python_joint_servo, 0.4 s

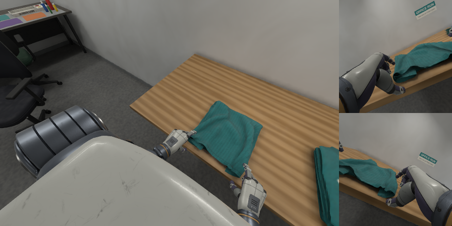R joints 13 54 -86 133 -65 -70 108, 355 -108 54, 63 27 -73, 75 1 66, 51, tips 15 2 124, 15 92 125, 6 44 74, -10 40 66, -21 39 60. L joints -9 52 -61 134 -65 -58 102, 354 123 52, 61 -25 -75, -78 -1 -63, 54, tips 15 0 124, 15 -94 125, 6 -43 74, -10 -40 66, -22 -39 60. Torso joints 708. Base. Head 39 54. Camera 107 46 610, 46 37 -81, 63 -78 0
right.servo_j([0.229, 0.935, -1.499, 2.319, -1.142, -1.227, 1.886])
right.gripper.move(0.051)
right.move_thumb(0.015, 0.002, 0.124)
right.move_index(0.015, 0.092, 0.125)
right.move_middle(0.006, 0.044, 0.074)
right.move_ring(-0.010, 0.040, 0.066)
right.move_little(-0.021, 0.039, 0.060)
left.servo_j([-0.157, 0.903, -1.061, 2.343, -1.128, -1.013, 1.773])
left.gripper.move(0.054)
left.move_thumb(0.015, 0.000, 0.124)
left.move_index(0.015, -0.094, 0.125)
left.move_middle(0.006, -0.043, 0.074)
left.move_ring(-0.010, -0.040, 0.066)
left.move_little(-0.022, -0.039, 0.060)
torso.move(0.708)
base.move(0.000, 0.000, 0.000)
head.move(0.677, 0.947)

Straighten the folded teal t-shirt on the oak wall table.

right.servo_j([0.276, 0.935, -1.469, 2.332, -0.927, -1.193, 1.832])
right.gripper.move(0.054)
right.move_thumb(0.015, 0.000, 0.124)
right.move_index(0.015, 0.094, 0.125)
right.move_middle(0.007, 0.044, 0.074)
right.move_ring(-0.010, 0.041, 0.066)
left.servo_j([-0.087, 0.904, -1.057, 2.348, -0.900, -1.014, 1.685])
left.gripper.move(0.058)
left.move_thumb(0.015, 0.003, 0.124)
left.move_index(0.015, -0.097, 0.125)
left.move_ring(-0.010, -0.040, 0.065)
left.move_little(-0.021, -0.039, 0.059)
